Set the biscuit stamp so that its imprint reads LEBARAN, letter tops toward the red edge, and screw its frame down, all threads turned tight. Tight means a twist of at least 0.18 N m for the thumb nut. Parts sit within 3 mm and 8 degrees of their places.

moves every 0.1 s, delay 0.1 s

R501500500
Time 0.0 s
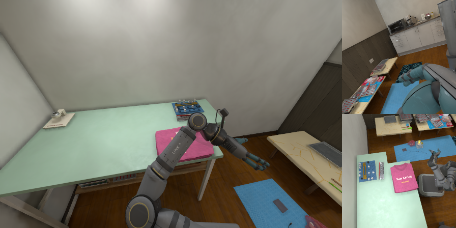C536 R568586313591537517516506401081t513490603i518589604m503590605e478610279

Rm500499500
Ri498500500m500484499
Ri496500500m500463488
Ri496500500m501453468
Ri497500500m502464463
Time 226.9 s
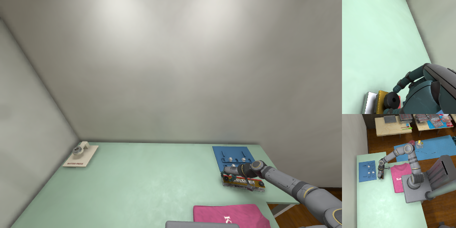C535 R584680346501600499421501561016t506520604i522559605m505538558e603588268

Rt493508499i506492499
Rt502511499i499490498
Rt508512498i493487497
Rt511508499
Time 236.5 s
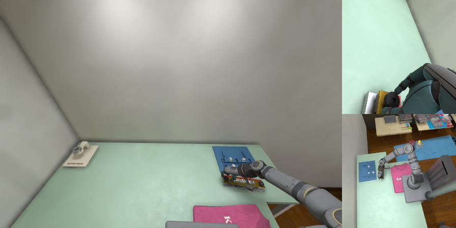C535 R584680346501600499421501561017t512519604i517560605m505538558e603588268

Rt486507500i513493500
Rt493508499i506492499
Rt502510499i498490498
Rt508512498i493488497
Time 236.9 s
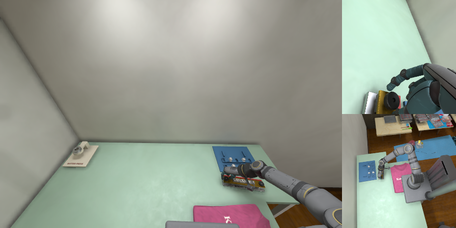C535 R584680346501600499421501561005t500527604i527551605m505538558e603588268

Rt511508499
hold
Rt510507499i494492497
Rt510508498
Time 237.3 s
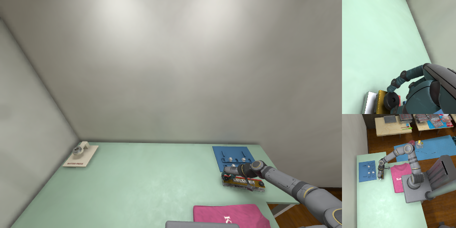C535 R584680346501600499421501561005t503527604i525551605m505538558e603588268

Rt511508497i493491496
Rt511509497i493491496
Rt511510496i493490496
Rt510512496i494489496
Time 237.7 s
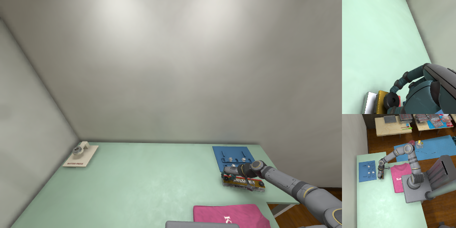C535 R584680346501600499421501561010t509524604i518555605m505538558e603588268

hold
Rt504500500i497500500
Rt502498500i498502500
Rt502495500i499504500
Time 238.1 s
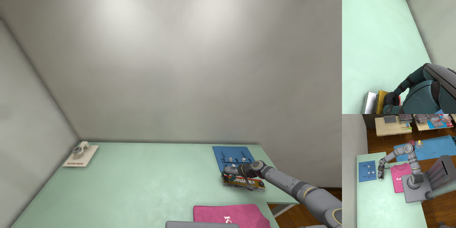C535 R584680346501600500421501561013t514522604i513557605m505538558e603588268

Rt499496500i501503500
Rt493498500i508502500
Rt486503500i513498500
Rt485507500i515494500
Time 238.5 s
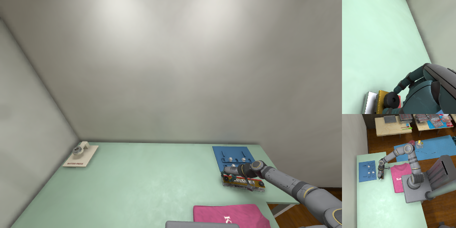C535 R584680346501600499421501561017t509519604i520560606m505538558e603588268

Rt490508499i509493499
Rt499509499i501491499
Rt506511499i494488498
Rt509512499i492487497
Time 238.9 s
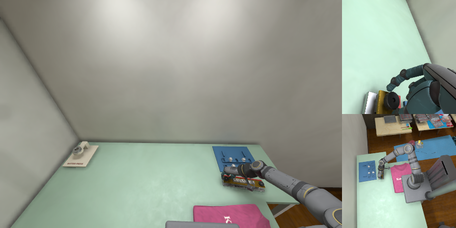C535 R584680346501600499421501561004t501528604i527551605m505538558e603588268

Rt510508499i494491497
Rt510507499
Rt510508498i494492496
Rt511508497
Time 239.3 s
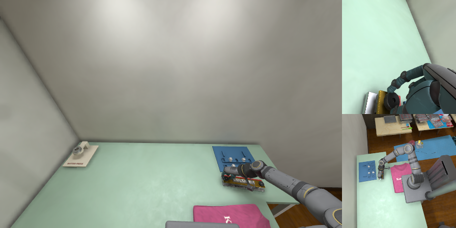C535 R584680346501600499421501561006t503526604i525551605m505538558e603588268

Rt511509497i493491496
Rt511510496i493491496
Rt510511496i493490496
Rt509512496
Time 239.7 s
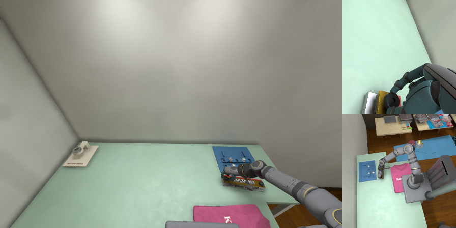C535 R584680346501600500421501561010t511523604i517555605m505538558e603588268

Rt507513496i497488496
Rt503499500i498501500
Rt501496500i498504500
Rt500495500i500504500
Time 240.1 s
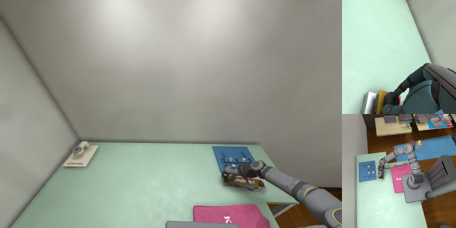C535 R584680346501600500421501561012t515522604i513557605m505538558e603588268

Rt496497500i505503500
Rt489500500i511499500
Rt485505500i515495500
Rt487507500i512493500
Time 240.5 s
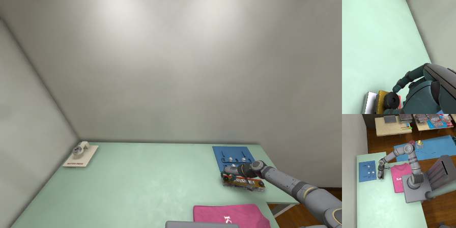C535 R584680346501600499421501561017t508519604i520559605m505538558e603588268

Rt495509499i505492499
Rt504511499i497490498
Rt509513499i493487497
Rt510508500i493491498
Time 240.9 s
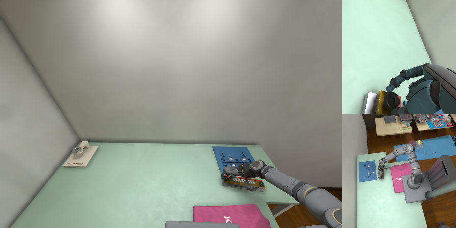C535 R584680346501600499421501561003t501528604i527550604m505538558e603588268

Rt510507499i494492497
Ri494492497
Rt510508497i494492496
Rt511509497i493492496
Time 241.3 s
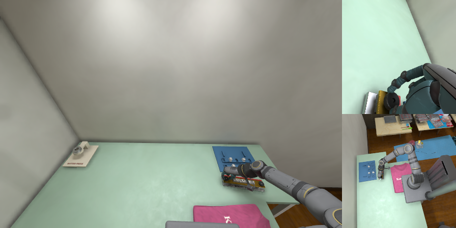C535 R584680346501600499421501561006t504526605i524552605m505538558e603588268

Rt511510496i493491496
Rt510511496i493490496
Rt510512496
Ri496488496
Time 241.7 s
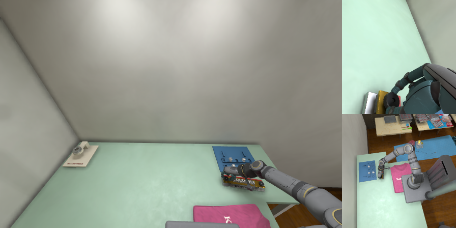C535 R584680346501600499421501561010t511523604i517555605m505538558e603588268

Rt504500500i497500500
Rt502497500i498503500
Rt501495500i499504500
Rt497496500i502503500
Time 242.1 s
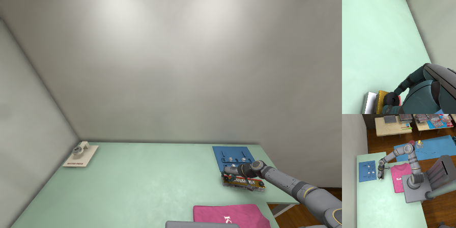C535 R584680346501600500421501561015t516520604i513558605m505538558e603588268

Rt491499500i508501500
Rt486504500i514497500
Rt486507500i514494500
Rt492508499i508493499
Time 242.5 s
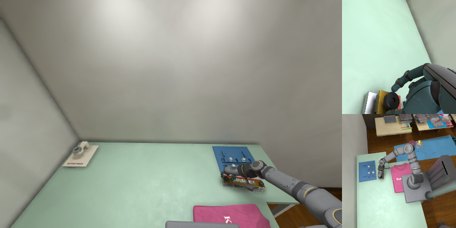C535 R584680346501600499421501561013t503521605i526557605m505538558e603588268

Rt500510499i500490499
Rt507512498i494488497
Rt509512498i493488497
Rt510507499i494491497
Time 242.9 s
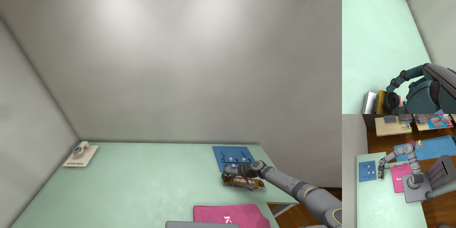C535 R584680346501600499421501561003t501528604i526550605m505538558e603588268

Rt510507499i494492497
Rt510507498i493492496
Rt511508497i493492496
Rt511509497i493491496
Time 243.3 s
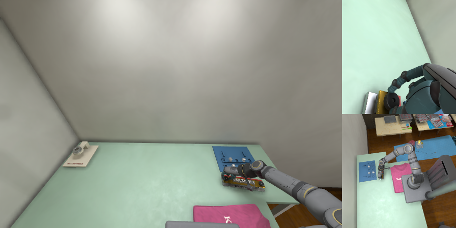C535 R584680346501600499421501561007t505525604i523552605m505538558e603588268

Rt511511496i493491496
Rt510512496
Rt509512496i496488496
Rt507513496i498488497
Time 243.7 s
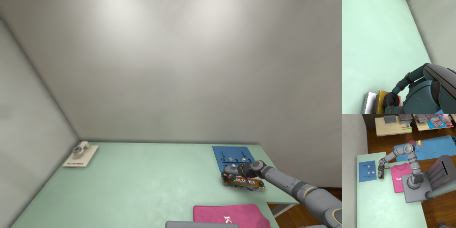C535 R584680346501600500421501561011t512523604i516556605m505538558e603588268

Rt502498500i497502500
R500500500t501495500i498504500
Rt499495500i500504500
Rt494497500i506502500
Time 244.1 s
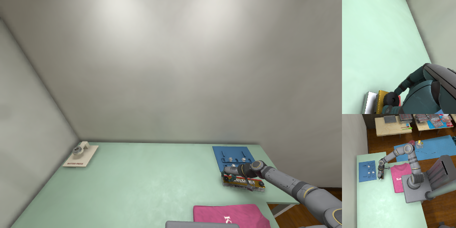C535 R584680346501600500421501561016t515520604i513559605m505538558e603588268

Rt488501500i512498500
Rt485506500i515494500
Rt488508500i510493500
Rt496509499i503492499
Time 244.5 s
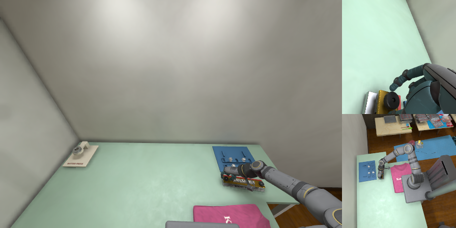C535 R584680346501600499421501561011t500523604i528555605m505538558e603588268

Rt505511499i496489498
Rt509512498i493488496
Rt510508499i493491497
Rt510507499
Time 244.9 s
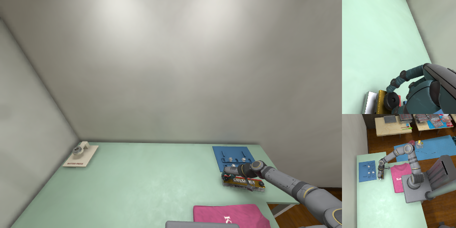C535 R584680346501600499421501561003t501528604i526550605m505538558e603588268

Rt511507499i494492497
Rt511508498i494491497
Rt511509497i493491496
Rt511510497i493490496
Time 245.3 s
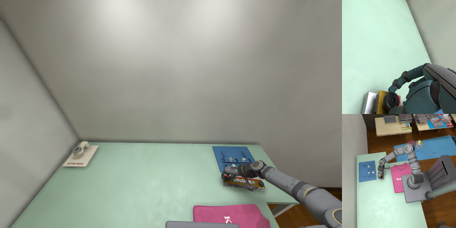C535 R584680346501600500421501561007t505525604i523553606m505538558e603588268

Rt511511496i494489496
Ri496488496
Rt508513496
Rt503499499i497501499
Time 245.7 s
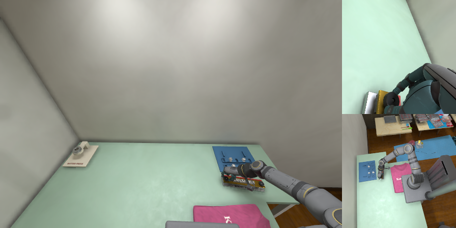C535 R584680346501600500421501561011t514523604i514556605m505538558e603588268

Rt502496500i498504500
Rt501495500i499504500
Rt497497500i503503500
Rt490500500i510500500
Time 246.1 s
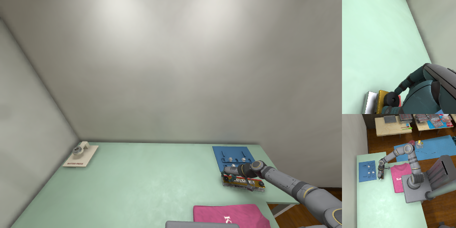C535 R584680346501600499421501561016t515519604i513559605m505538558e603588268

Rt485504500i514496500
Rt486507500i513493500
Rt493508499i506492499
Rt502510499i498490498
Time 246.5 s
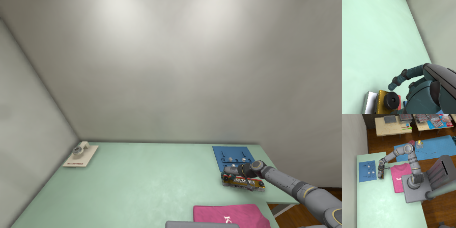C535 R584680346501600499421501561009t499524604i528554605m505538558e603588268

Rt508512499i493488497
Rt511508499
hold
Ri494492497
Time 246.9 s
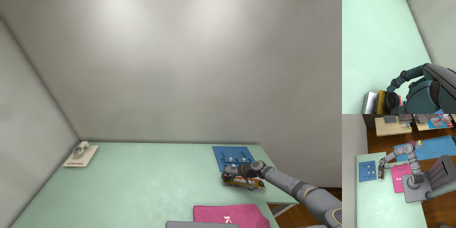C535 R584680346501600499421501561004t502527604i526551605m505538558e603588268

Rt509508498i493491496
Rt510509497i493491496
Rt511510497i493491496
Rt511511496i493490496
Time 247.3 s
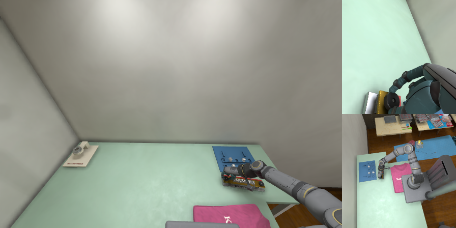C535 R584680346501600499421501561009t507524604i521554605m505538558e603588268

Rt510512496
Rt508512496i496488496
Rt504500500i497500500
Rt502497500i498502500
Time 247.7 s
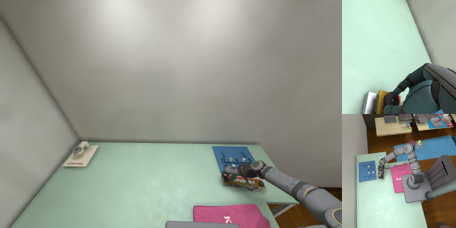C535 R584680346501600500421501561011t515523604i513556605m505538558e603588268

Rt501495500i499504500
Rt499496500i502503500
Rt493498500i507501500
Rt487503500i513498500
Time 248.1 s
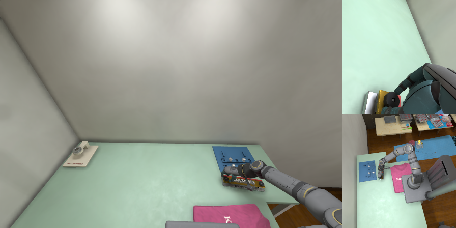C535 R584680346501600499421501561018t513518604i515560605m505538558e603588268

Rt485507500i514494500
Rt490508499i509493499
Rt498509499i501491499
Rt506511499i495489498
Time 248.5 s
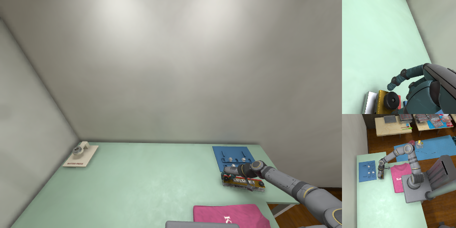C535 R584680346501600499421501561008t500525604i528554605m505538558e603588268

Rt509512498i493488497
Rt510508499i494491497
Rt510507499
Rt510507498i494492496
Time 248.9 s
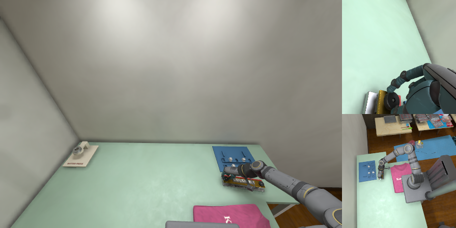C535 R584680346501600499421501561004t503527604i525551605m505538558e603588268

Rt510508497i493491496
Rt511509497i493491496
Rt511510496i493490496
Rt511511496i494489496
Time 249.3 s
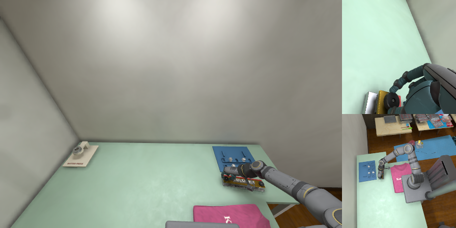C535 R584680346501600499421501561009t507524604i521554605m505538558e603588268

Rt509512496i495488496
Rt507513496
Rt502499500i497501500
Rt501496500i498504500
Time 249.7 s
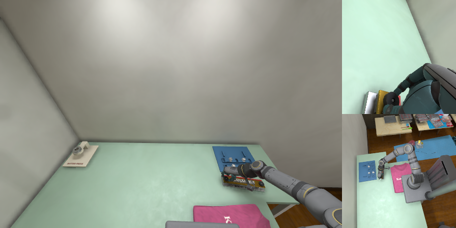C535 R584680346501600500421501561011t515523604i513556605m505538558e603588268

Rt500495500i500504500
Rt496497500i505503500
Rt489500500i511499500
Rt485505500i515495500
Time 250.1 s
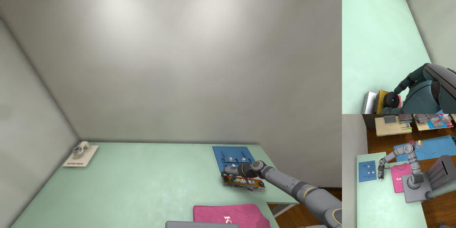C535 R584680346501600499421501561017t511519604i517560605m505538558e603588268

Rt487507500i512494500
Rt495509499i505492499
Rt503511499i497489498
Rt509513499i493487497
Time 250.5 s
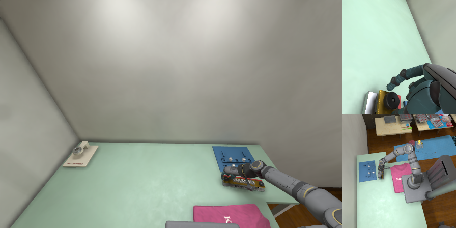C535 R584680346501600499421501561006t500526604i528552605m505538558e603588268

Rt510508499
Rt510507499i494492497
Rt510507498i493492496
Rt510508498i493492496
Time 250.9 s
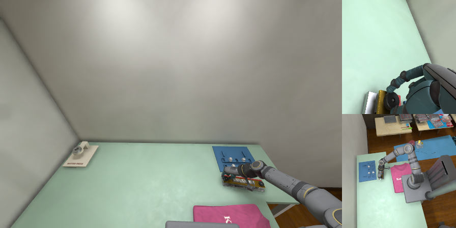C535 R584680346501600499421501561004t503527604i526551605m505538558e603588268

Rt511509497i493491496
Ri493491496
R500500501t510511496i493490496
Rt510512496i494489496
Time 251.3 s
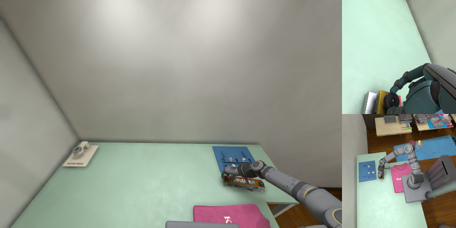C535 R584680346501600499421501561010t509524604i518555605m505538558e603588268

hold
Rt504500500i497500500
Rt501497500i498503500
Rt501495500i499504500
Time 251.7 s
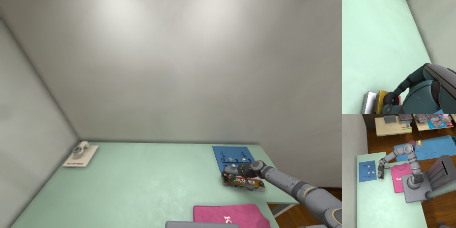C535 R584680346501600500421501561013t515522604i513557605m505538558e603588268

Rt497497500i502503500
Rt491499500i508501500
Rt486503500i514497500
Rt486507499i514494500
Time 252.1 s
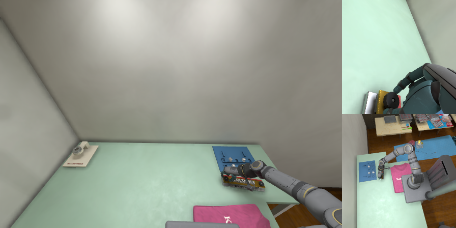C535 R584680346501600499421501561016t507519605i520559605m505538558e603588268

Rt492508499i508493499
Rt500510499i500490498
Rt507512499i494488497
Rt509512499i493488497
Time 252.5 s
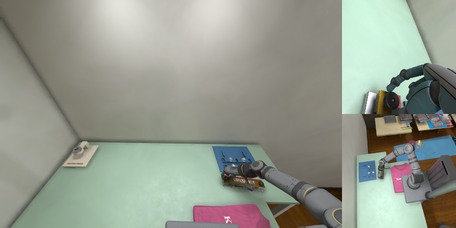C535 R584680346501600499421501561003t501528604i527550604m505538558e603588268

Rt510507500i494491498
Rt511507499i494492497
Rt511507498i493492497
Rt511508497i493492496
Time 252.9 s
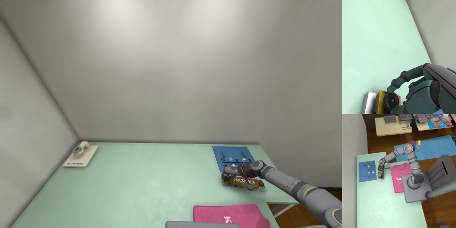C535 R584680346501600500421501561005t503527604i525551605m505538558e603588268

Rt511509497i493491496
Rt511510496i494490496
Rt511511496i495489496
Rt509512496i496488496
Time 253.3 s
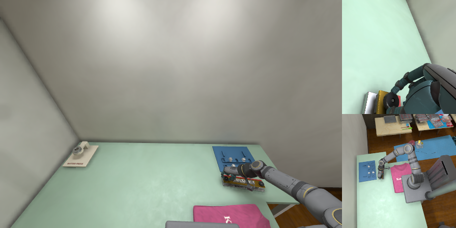C535 R584680346501600500421501561010t511523604i517555605m505538558e603588268

Rt507513496
Rt503498500i497502500
Rt501496500i498505500
Rt499496500i500505500
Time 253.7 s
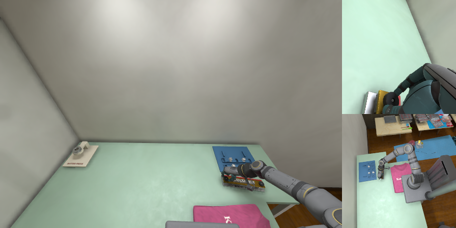C535 R584680346501600500421501561014t515521604i513558605m505538558e603588268

Rt494497500i506502500
Rt488501500i512498500
Rt485505500i515494500
Rt489508500i510493500
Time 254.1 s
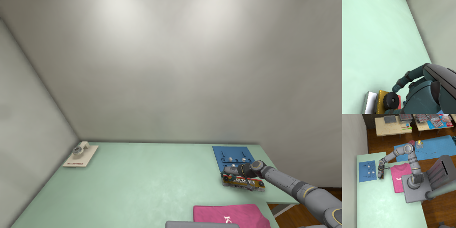C535 R584680346501600499421501561016t507519604i521559605m505538558e603588268

Rt497509499i503492499
Rt505512499i496489498
Rt509512498i493487496
Rt510508499i494491497
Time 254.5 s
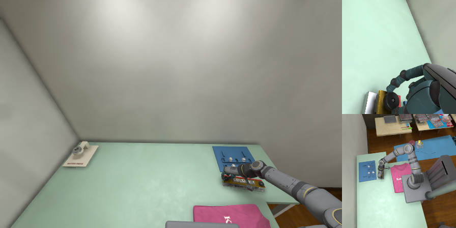C535 R584680346501600499421501561003t501528604i527550605m505538558e603588268

Rt510507499i494492497
Rt510507499i493492497
Rt510508498
Rt511509497i493491496
